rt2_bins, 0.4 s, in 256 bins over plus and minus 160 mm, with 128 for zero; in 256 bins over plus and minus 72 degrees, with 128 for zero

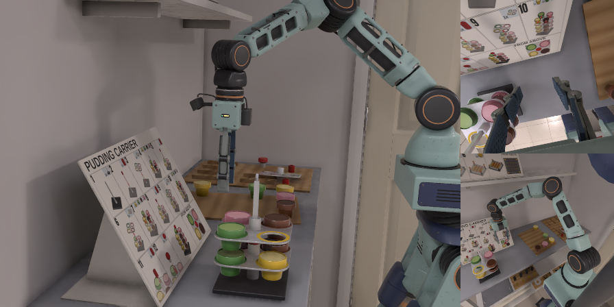R 531 226 169, 1 0 -100, -2 -100 0, 67. Base. Camera 368 1407 474, 13 -97 -20, -99 -14 3

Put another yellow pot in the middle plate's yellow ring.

0 151 58 115 128 128 128 131 128 128 128
